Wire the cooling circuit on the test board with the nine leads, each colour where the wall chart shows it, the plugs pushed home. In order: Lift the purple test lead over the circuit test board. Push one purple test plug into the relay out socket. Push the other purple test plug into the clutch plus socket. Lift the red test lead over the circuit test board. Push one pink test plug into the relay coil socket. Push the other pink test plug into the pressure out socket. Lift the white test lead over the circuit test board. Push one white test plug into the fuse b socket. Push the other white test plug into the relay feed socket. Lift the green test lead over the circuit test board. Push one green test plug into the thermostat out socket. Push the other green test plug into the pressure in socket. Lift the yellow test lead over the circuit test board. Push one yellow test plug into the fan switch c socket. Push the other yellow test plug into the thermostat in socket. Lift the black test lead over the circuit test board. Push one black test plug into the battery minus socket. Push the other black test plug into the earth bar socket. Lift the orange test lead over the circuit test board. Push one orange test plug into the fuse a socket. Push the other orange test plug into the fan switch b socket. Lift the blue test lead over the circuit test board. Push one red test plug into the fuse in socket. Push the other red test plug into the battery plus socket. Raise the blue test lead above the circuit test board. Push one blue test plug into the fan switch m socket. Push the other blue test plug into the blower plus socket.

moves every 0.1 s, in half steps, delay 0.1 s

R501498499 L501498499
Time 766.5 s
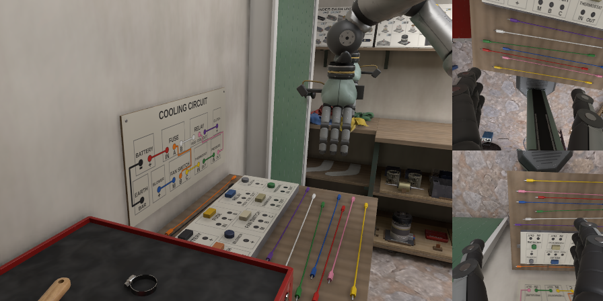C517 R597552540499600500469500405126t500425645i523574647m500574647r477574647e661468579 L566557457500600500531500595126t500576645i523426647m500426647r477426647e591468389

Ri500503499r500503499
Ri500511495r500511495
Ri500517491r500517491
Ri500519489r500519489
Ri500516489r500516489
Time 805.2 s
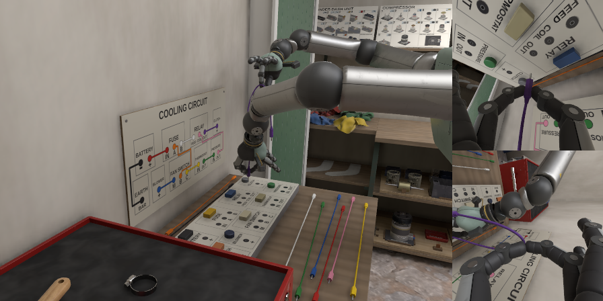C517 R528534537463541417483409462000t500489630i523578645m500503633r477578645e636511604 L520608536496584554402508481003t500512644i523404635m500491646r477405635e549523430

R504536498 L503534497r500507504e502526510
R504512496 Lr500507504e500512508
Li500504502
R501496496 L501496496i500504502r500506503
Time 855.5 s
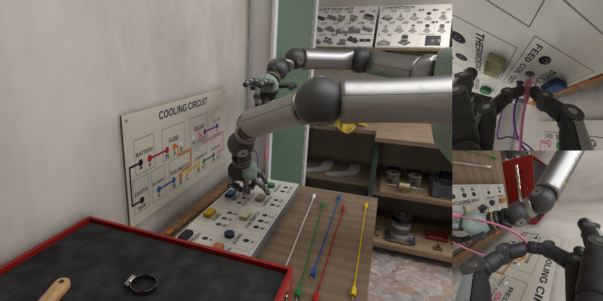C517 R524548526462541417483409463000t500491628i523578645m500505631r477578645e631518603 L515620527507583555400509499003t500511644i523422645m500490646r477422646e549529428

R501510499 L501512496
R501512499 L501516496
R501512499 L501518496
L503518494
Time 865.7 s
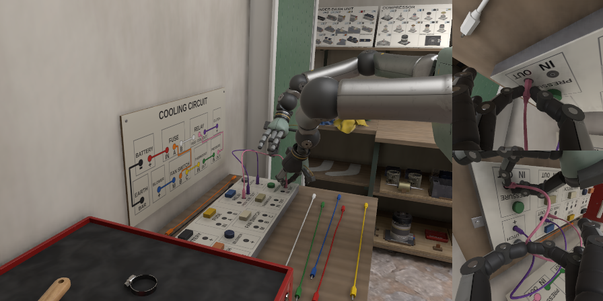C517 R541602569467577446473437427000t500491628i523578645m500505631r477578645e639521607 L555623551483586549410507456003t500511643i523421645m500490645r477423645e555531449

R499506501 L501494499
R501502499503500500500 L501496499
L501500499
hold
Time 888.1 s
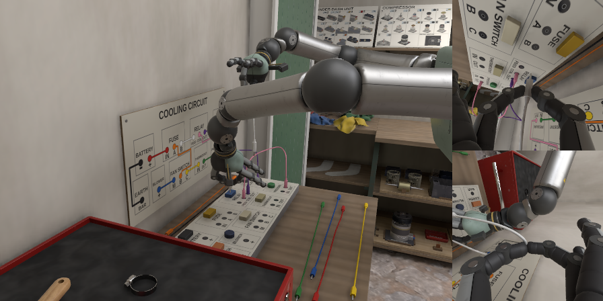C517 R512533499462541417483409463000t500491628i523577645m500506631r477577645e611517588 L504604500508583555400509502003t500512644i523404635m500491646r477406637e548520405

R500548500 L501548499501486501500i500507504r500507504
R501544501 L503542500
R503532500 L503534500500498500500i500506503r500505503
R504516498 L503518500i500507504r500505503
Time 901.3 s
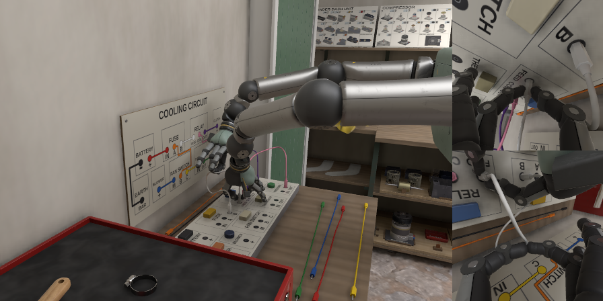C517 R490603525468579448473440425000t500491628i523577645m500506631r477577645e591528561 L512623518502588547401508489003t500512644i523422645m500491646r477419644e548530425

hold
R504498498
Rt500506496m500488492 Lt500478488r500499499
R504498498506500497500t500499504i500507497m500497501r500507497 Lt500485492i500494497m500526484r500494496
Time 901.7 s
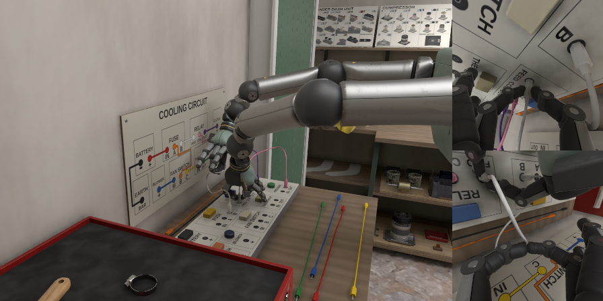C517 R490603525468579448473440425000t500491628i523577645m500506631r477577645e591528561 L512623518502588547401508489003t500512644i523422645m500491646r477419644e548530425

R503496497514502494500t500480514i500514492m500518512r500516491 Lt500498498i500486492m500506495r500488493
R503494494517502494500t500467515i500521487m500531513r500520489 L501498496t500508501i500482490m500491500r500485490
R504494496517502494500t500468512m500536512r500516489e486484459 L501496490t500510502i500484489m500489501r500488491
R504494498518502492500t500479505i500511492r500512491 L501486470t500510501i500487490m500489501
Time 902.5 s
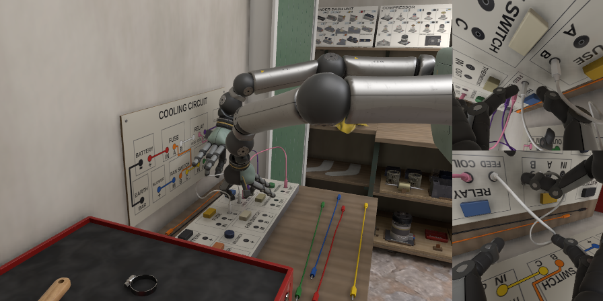C517 R490602525475591468466461415070t500456645i523602630m500543647r477603629e586522548 L511616506502588547401508489025t500522645i523398629m500479647r477403634e547526414

R506492500518502492500 L501430429r500496496
R504490498517502494500 L501434429500500500500r500496496e512456437
R506488500517502494500 L502438428500498500500
R507488498518502495500 L506444423500494500500r500498498
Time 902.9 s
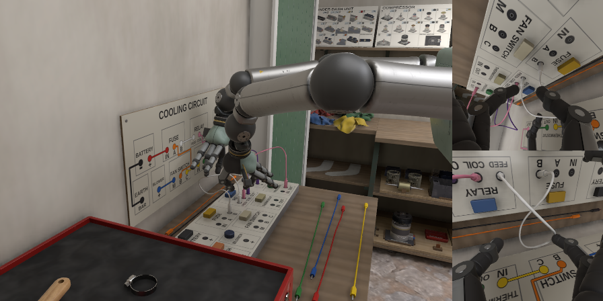C517 R490601525480596480463474411071t500455645i523602629m500544647r477603629e584522535 L510601491501588548401508488024t500522645i523398629m500480646r477401633e549517398

R507484498517502497500e497504459 L507450416503492500500
R507482498510500498500e498498479 L509458415503490500500
R507480501e501494493 L510462411503488500500r500497498
R509480503501500501500 L511464412504488501500
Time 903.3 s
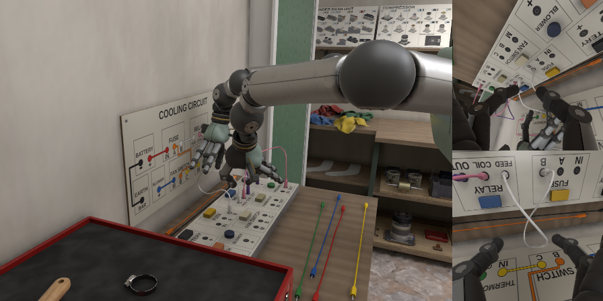C517 R490597524482598490462484409071t500455645i523602629m500544647r477603629e583521527 L512591472498587549402508482024t500522645i523398629m500480646r477403634e556512379

R507474504502500504500 L511462412504486501500r500496496
R509464503502500504500 L511462412503486500500r500496497
R510458501502498504500 L512462415503488500500
R507452501502498504500 L512468420503490500500
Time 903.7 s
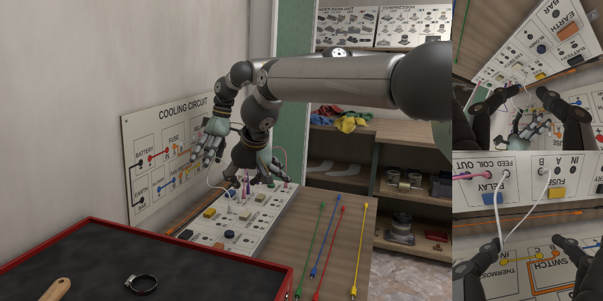C517 R490591525480598491463484409071t500455645i523602629m500544647r477603629e584516529 L514583452492585552404508472024t500522645i523398629m500480646r477399630e567512361

R507452501502498504500 L511472433503490500500
R507456501502498504500 L508476447503492500500
R507462504502500504500 L507482460503494500500
R506478503 L505490480
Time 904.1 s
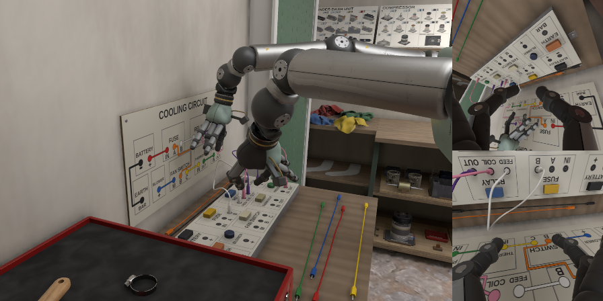C517 R490581525477597493464484408071t500455645i523602629m500544647r477603629e585508531 L515578438488584554406508466024t500522645i523398629m500480646r477398629e577514349

hold
L501498501
hold
R507498501
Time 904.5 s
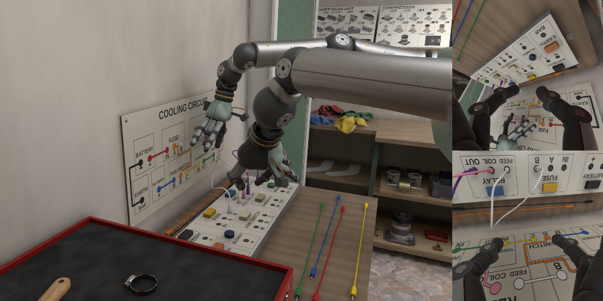C517 R490580525476597493464484408071t500455645i523602629m500544647r477603629e586507532 L516577437488583554407509465024t500522645i523398629m500480646r477398629e579514347

hold
L504496501
hold
hold
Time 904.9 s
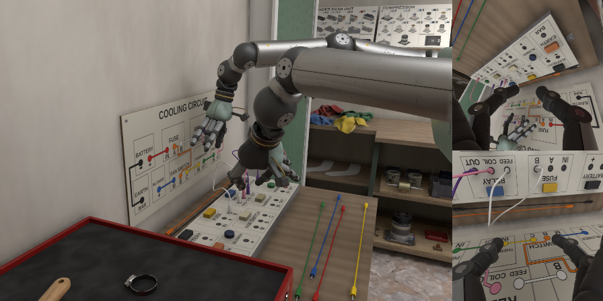C517 R490580525476597493464484408071t500455645i523602629m500544647r477603629e586506532 L516577437488583554407509465024t500522645i523398629m500480646r477398629e579514347

L503498503
hold
hold
R522498494503490500500t500501498m500499498 L507498504
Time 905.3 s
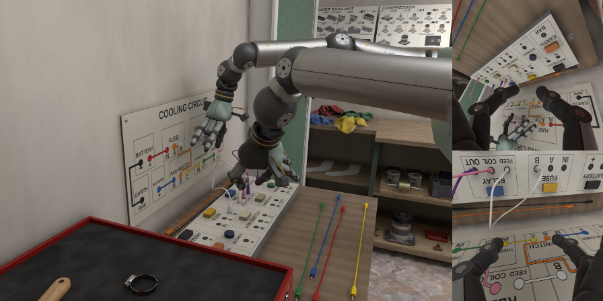C517 R490580525477597493464484408071t500455645i523602629m500544647r477603629e586506532 L516577437488583554407509465024t500522645i523398629m500480646r477398629e579514347

R539498487503480500500t500505493m500495493 L510500507
R552496483501472499500t500508489m500492489
R562498478501468496500t500510486m500491487
R566498474504466496500t500510489m500491490 L503498503
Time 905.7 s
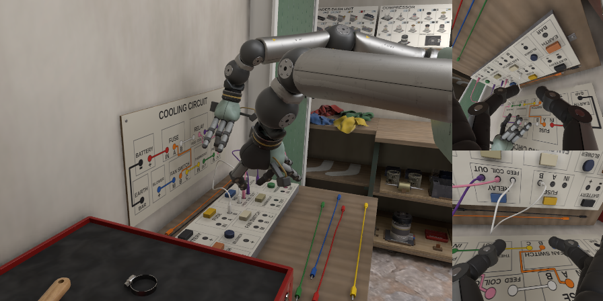C517 R498580521479597491480487403057t500461638i523602629m500536638r477603629e588501540 L517577438488583554407509465024t500522645i523398629m500480646r477398629e579515347

R564498473504464496500t500508494m500491495
R563498474503464494500t500504497m500490498 L503498500
R564498475503464494500t500503499m500489499
R563500477501466496500t500503501m500489500e515476514
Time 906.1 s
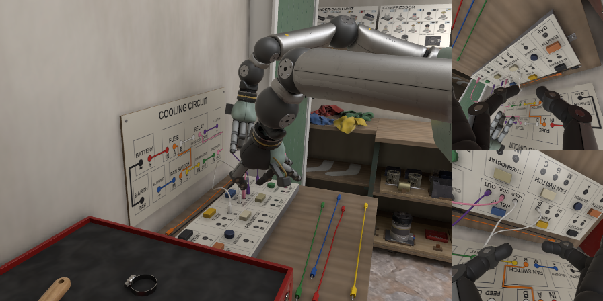C517 R511580515484598489506490401036t500471628i523602629m500525631r477603629e593494549 L517578438488583554407509465024t500522645i523398629m500480646r477398629e579515347

R563502474501464496500t500505502m500490500
R562502476504466496500t500508501m500495500
R562504476504466496500t500511500m500496500
R563508474504464496500t500511500
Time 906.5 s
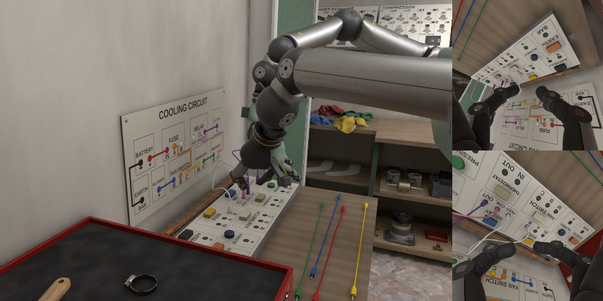C517 R525580509490599489532492405021t500476629i523602629m500515631r477603629e597488552 L517577438488583554407509465024t500522645i523398629m500480646r477398629e579515347

R563512474503466494500t500500499i500499501m500496498r500498501
R562512476501466496500t500498500i500501500m500499500r500499500
R562514476503464497500t500500499e505488494
R562516476504464496500t500505500e502488489 Le497492503
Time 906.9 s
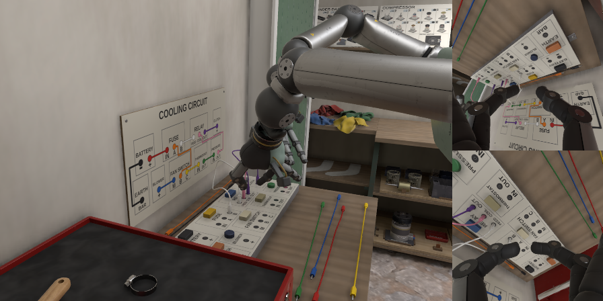C517 R538583503496599489555493417014t500480629i523603629m500512630r477601630e599486554 L517578438488583554407509465024t500522645i523398629m500480646r477398629e579515347

R563518474503466494500t500503499m500498499r500501500e500492489
R564520473503466494500t500505498i500498502m500493497r500499502
R563524474504464496500t500503500i500501499m500501500r500500501
R562528476503464497500t500502500i500501499m500499500r500498501
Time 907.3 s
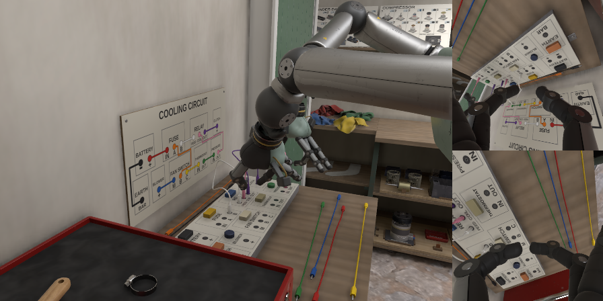C517 R551588497502600492575493434007t500485628i523601631m500509629r477603629e600483552 L517577438488583554407509465024t500522645i523398629m500480646r477398629e579514347

R562534476503466497500t500501501m500504502r500500499
R560550474504466496500i500502498r500502498
R559566476504468496500r500502498
R542580485500478497500m500501500e472540474
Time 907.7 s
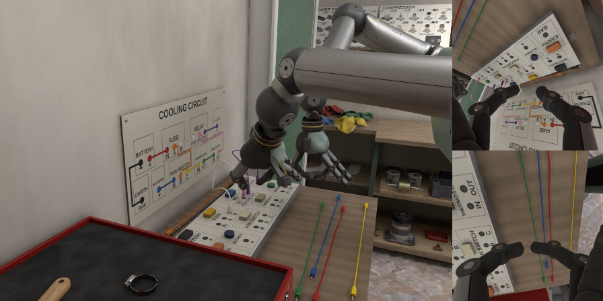C517 R564598491506600496590493457008t500486629i523601631m500512631r477599632e597485548 L517577438488583554407509465024t500522645i523398629m500480646r477398629e579514347

R525592491499486499500r500503498
R514592497500494500500r500503498
R506582500r500504496
R501564501
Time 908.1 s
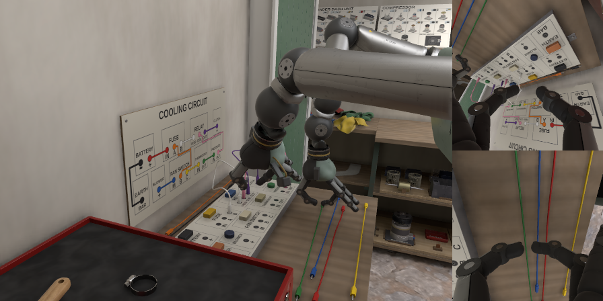C517 R569618489508600497593492465009t500486629i523601631m500512631r477601631e591495543 L517578438488583554407509465024t500522645i523398629m500480646r477398629e579514347

R504548501r500503497
R504528501
hold
hold
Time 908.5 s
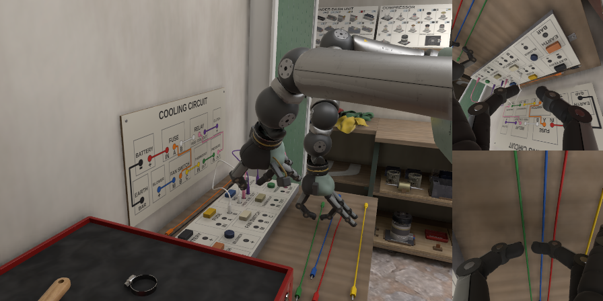C517 R569627489507600497593492464009t500486629i523601631m500512631r477600631e588504542 L517577438488583554407509465024t500522645i523398629m500480646r477398629e579514347

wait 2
R501498501
R500498503
L501498501
hold
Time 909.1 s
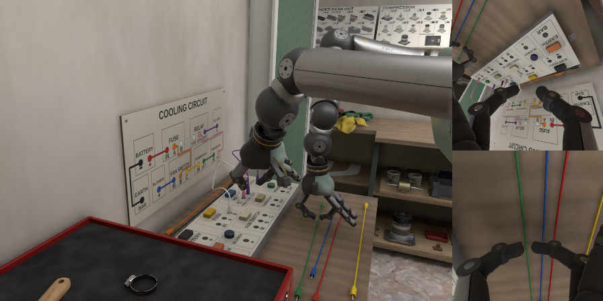C517 R568627489507600497593492464009t500486629i523601631m500512631r477600631e588504542 L517577438488583554407509465024t500522645i523398629m500480646r477398629e579514347

R501498501 L503498503
hold
R501500501
R501514501500498500500
R501528501
R500532503e492542503
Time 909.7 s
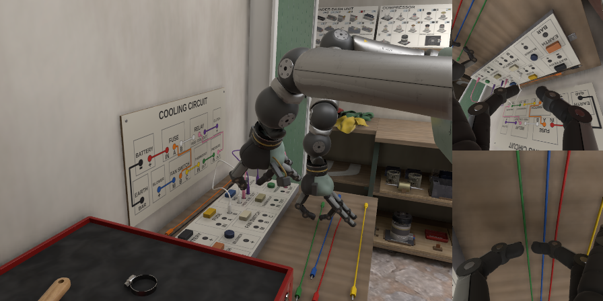C517 R568628489507600497593492465009t500486629i523601631m500512631r477600631e587505542 L517577438488583554407509465024t500522645i523398629m500480646r477398629e579514347

R500530503e493540507
R503528503
R504520501
R503510500
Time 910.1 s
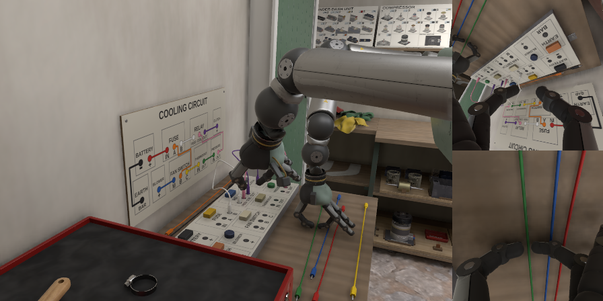C517 R568635490507600497593492465009t500486629i523601631m500512631r477600631e586512542 L517578438488583554407509465024t500522645i523398629m500480646r477398629e579514347

hold
hold
Rt500499502
Rt500500502i500502498m500498500r500502498
Rt500503501m500495500
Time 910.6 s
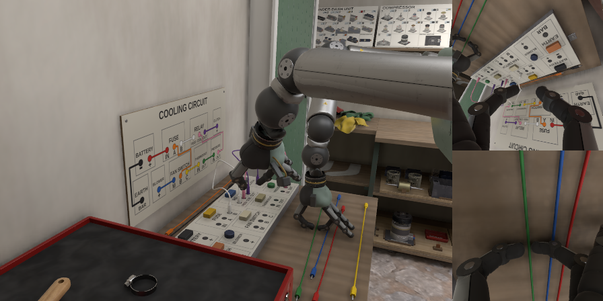C517 R568636490507600497593493465008t500487628i523601631m500512631r477600631e586513542 L517578438488583554407509465024t500522645i523398629m500480646r477398629e579514347

R506504500
Rt500503501m500495500
R504504501t500502501m500495500
Rt500502502
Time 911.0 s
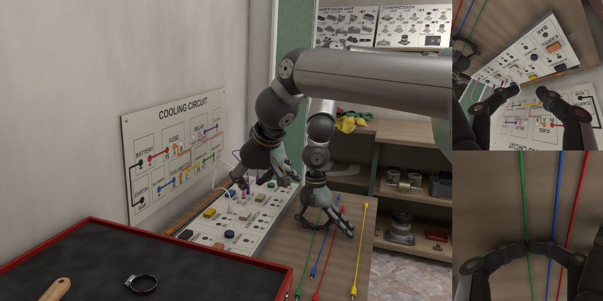C517 R568636490507600497593493465000t500490627i523600631m500507630r477600632e586513542 L517578438488583554407509465024t500522645i523398629m500480646r477398629e579514347

Rt500502502m500495501
Rt500503501m500495500
Rt500500501m500498499
Rt500503498i500500499m500493495r500501499
Rt500506496i500497503m500488492r500498502
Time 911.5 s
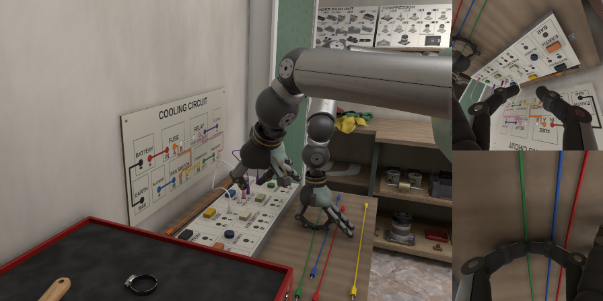C517 R568636490507600497593492465000t500491628i523600631m500507631r477600632e586513542 L517578438488583554407509465024t500522645i523398629m500480646r477398629e579514347

Rt500507496i500494505m500487492r500495504
Ri500494505r500494505
Ri500494505r500494505
Ri500495503r500494504
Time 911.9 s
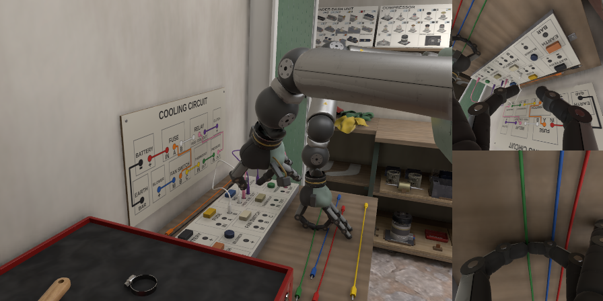C517 R568636490507600497593492465000t500491628i523594637m500507631r477594636e586513542 L517578438488583554407509465024t500522645i523398629m500480646r477398629e579514347

Ri500496502
hold
Rm500487492
hold
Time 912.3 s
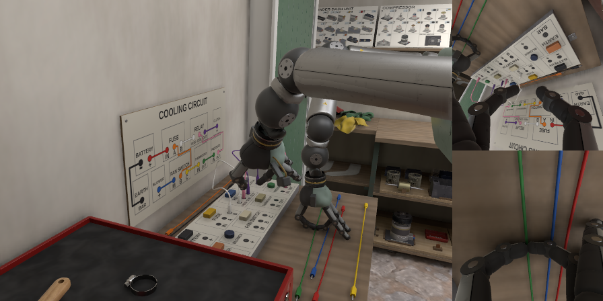C517 R568636489508600497593491465000t500491628i523589640m500506631r477589640e586513542 L517577438488583554407509465024t500522645i523398629m500480646r477398629e579514347

R503502503
R503500503
R503494503i500501500
R501488501
R504480501
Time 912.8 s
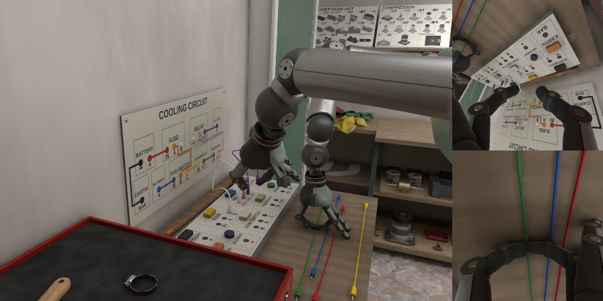C517 R568635489508600497593491465000t500491628i523587641m500506631r477587641e586512542 L517578438488583554407509465024t500522645i523398629m500480646r477398629e579514347

R508472500
R510466498i500499500
R511466497
R513468498i500498501
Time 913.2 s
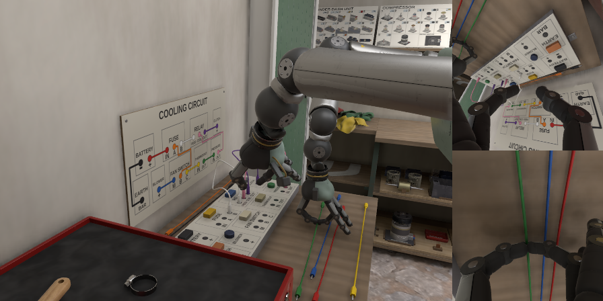C517 R569630489507600497593492465000t500491628i523588641m500506631r477585643e587508543 L517577438488583554407509465024t500522645i523398629m500480646r477398629e579514347

R510470498i500495503
R508482500
hold
hold
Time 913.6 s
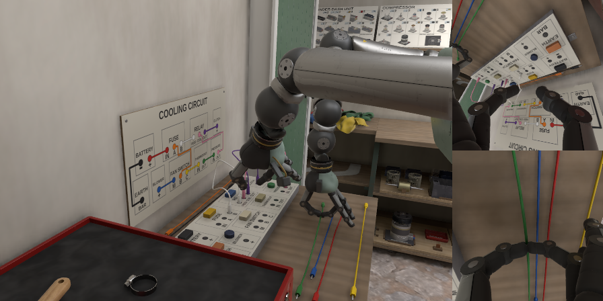C517 R571624489507600497593492465000t500491628i523584643m500506631r477585643e588505545 L517577438488583554407509465024t500522645i523398629m500480646r477398629e579514347

hold
hold
R503498500
R503496500
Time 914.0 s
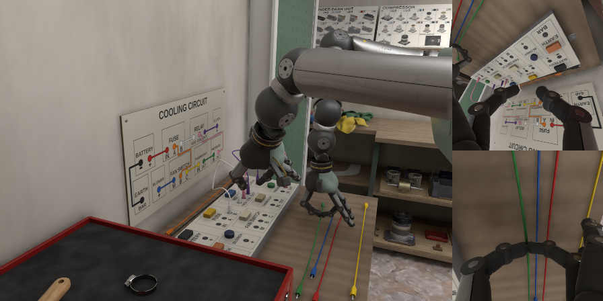C517 R571624489507600497593492465000t500491628i523582644m500506631r477585643e588505545 L517578438488583554407509465024t500522645i523398629m500480646r477398629e579514347

R503474503494506497500
R503448506489514495500
R505424510484522493500e530460561
R505408510481526493500
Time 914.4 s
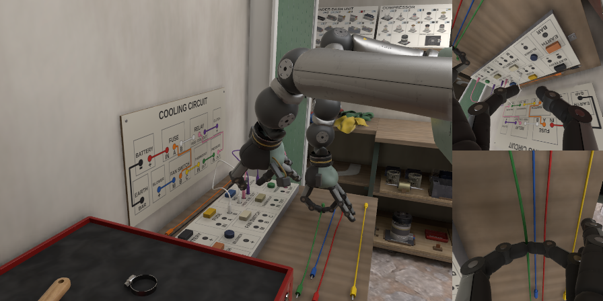C517 R571619489509599493591489461000t500491628i523582644m500506631r477585643e590502549 L517578438488583554407509465024t500522645i523398629m500480646r477398629e579514347

R505402510480526492500
R505402510480526489500
R503402511480528489500
R505402510478528491500
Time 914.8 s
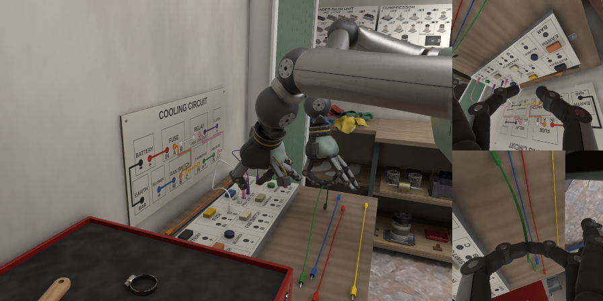C517 R572598490512596476581477446000t500491628i523582644m500506631r477585643e600494565 L517577438488583554407509465024t500522645i523398629m500480646r477398629e579514347

R505404510480526492500e553482558
R505402510481526491500e553482552
R505402510480528489500e553492552
R503406511478528491500e551500551
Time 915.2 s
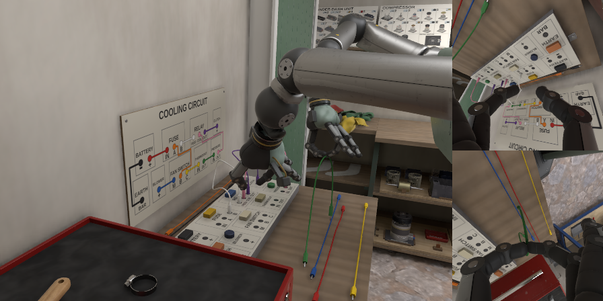C517 R572576492511591460567463435000t500491628i523582644m500506631r477585643e612490579 L517578438488583554407509465024t500522645i523398629m500480646r477398629e579514347

R499414516478526491500e550504547
R496420519478526491500
R492428523478528491500
R489434526478528491500
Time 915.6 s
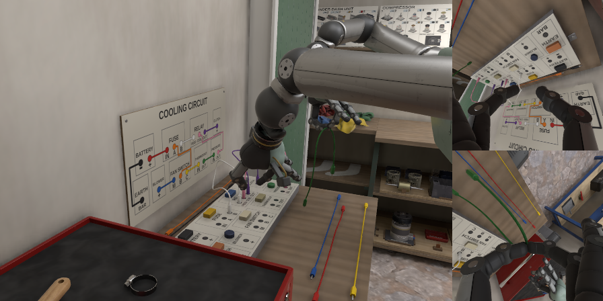C517 R572557495506582444550448430000t500491628i523582644m500506631r477585643e624490590 L517578438488583554407509465024t500522645i523398629m500480646r477398629e579514347

R487438529480526492500
R485444530480526492500 L504498504
R483448530478528491500 L515504522
R480452533478528491500 L527510544500498500500
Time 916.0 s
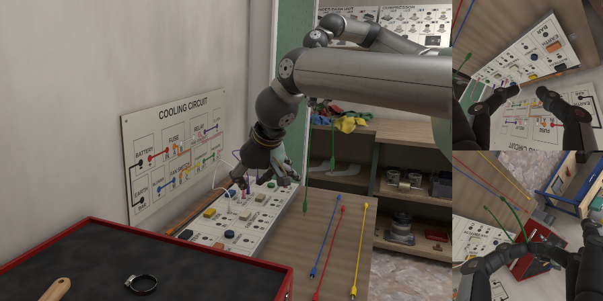C517 R568543500498572431531435431000t500491628i523582644m500506631r477585643e633495598 L517577438488583554407509465024t500522645i523398629m500480646r477398629e579514347

R478454537480526492500 L537514565500496500500
R478456537480526492500 L545516578
R478460537480528492500e532522519 L546518582500498500500
R476460538480528492500e532516516 L548518581500496500500
